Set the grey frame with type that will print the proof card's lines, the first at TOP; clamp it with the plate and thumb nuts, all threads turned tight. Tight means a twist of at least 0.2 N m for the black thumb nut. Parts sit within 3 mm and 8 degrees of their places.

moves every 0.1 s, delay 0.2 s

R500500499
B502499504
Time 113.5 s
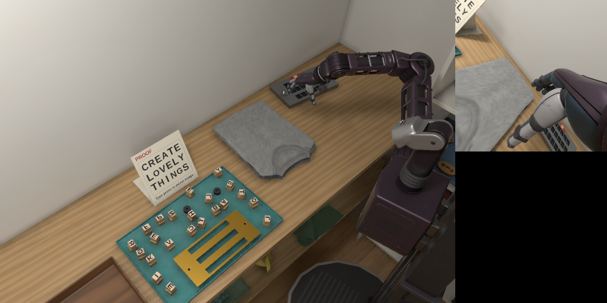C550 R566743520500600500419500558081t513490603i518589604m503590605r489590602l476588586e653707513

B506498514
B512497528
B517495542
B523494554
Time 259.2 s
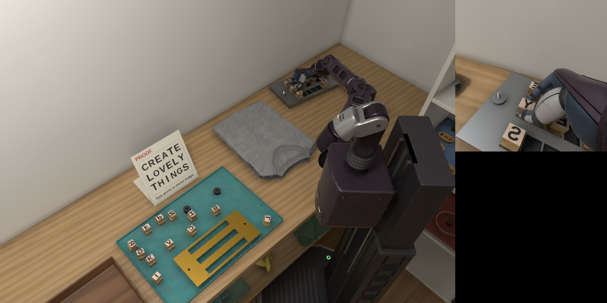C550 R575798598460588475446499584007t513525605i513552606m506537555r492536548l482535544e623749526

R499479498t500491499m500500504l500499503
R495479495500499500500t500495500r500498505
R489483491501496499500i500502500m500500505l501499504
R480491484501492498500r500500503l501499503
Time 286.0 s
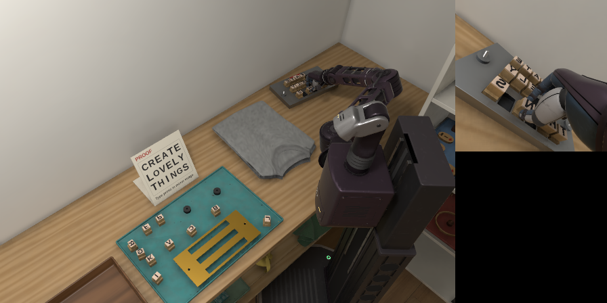C550 R593798595492599515452483586006t513525605i513552606m505537554r492535548l482535544e637727518

hold
R499499498t500505499i500495499
R499498498t500499500i500499500
R499495498t500498500i500502500
R499491499t500496500i500504500
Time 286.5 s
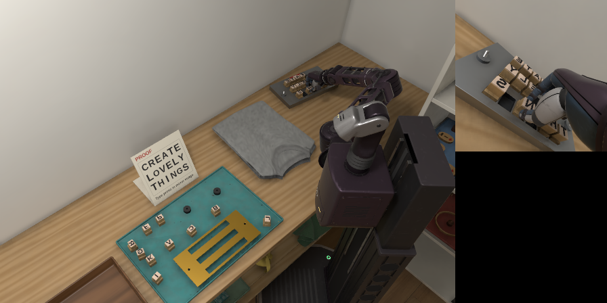C550 R593798595492599515452483586006t513526605i513552606m505537554r492535548l482535543e636727518

R499484499t500491499i500511499m500500502r500500502l500500501
R498479498l500498502
R494477497500498500500m500499506r500499505l501498503
R488479495500496499500t500498500i499502500m500500505l501498503
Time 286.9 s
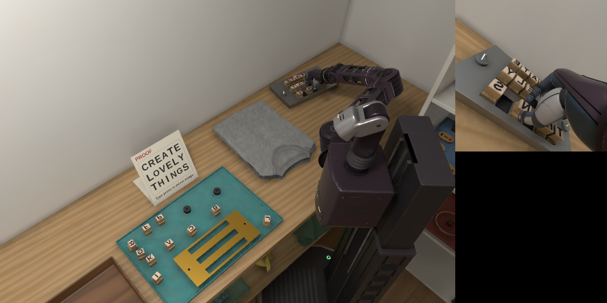C550 R593795595492599515452483586013t513521605i513557606m505537554r492535548l482535544e637725517

R477483491501492499500m500500505r500500503
R466485486501489498500r500500502
R453483480502484498500m500500502l500500502
R444479475502480497500
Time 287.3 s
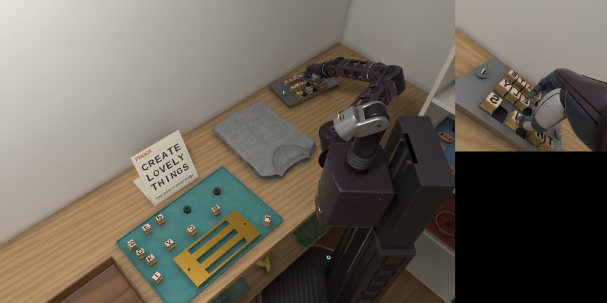C550 R589787594492599515447483583022t512515604i512563605m505537560r492534553l482532547e637721516

R439477471503478497500r500500501
R438477468503478497500l500500501
R441477465503478498500r500499501
R446478464503479498500e488500509
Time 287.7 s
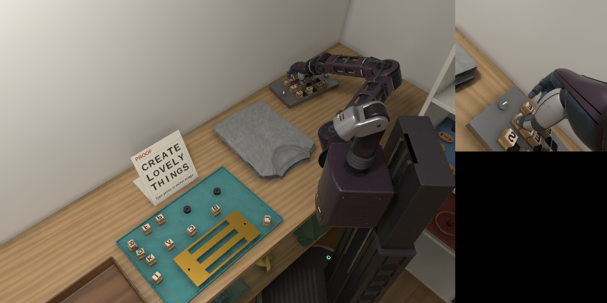C550 R569780586492598515428484568022t512515604i512563606m505536562r492534555l482532549e633717519

R464485474502486499500e491502507
R484493488
hold
hold
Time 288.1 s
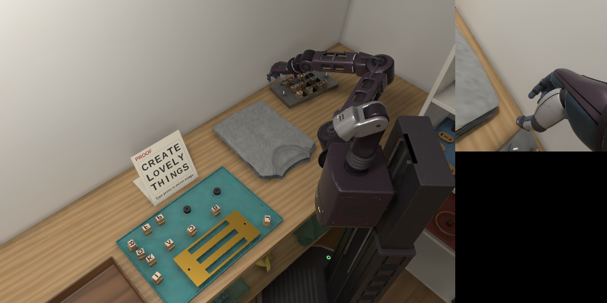C550 R549772574491598517413484546022t512515604i512563606m505536562r492534556l482532550e628716522

hold
hold
hold
hold
R500500499
